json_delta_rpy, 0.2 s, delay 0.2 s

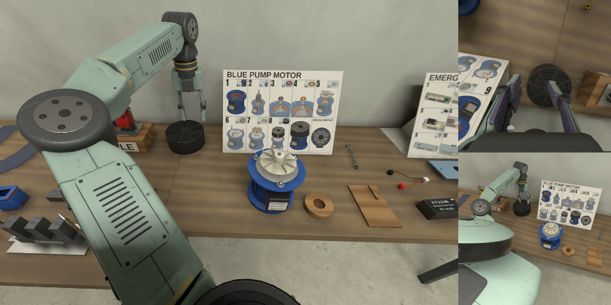R 755 259 169, -1 -1 -100, -35 94 0, 50. Base. Camera 237 18 514, 71 16 -68, 22 -98 0

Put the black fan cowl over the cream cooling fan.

{"arm": {"position": {"x": 12.6, "y": 19.0, "z": -9.1}, "rotation": {"roll": -0.2, "pitch": 0.2, "yaw": 21.8}}}
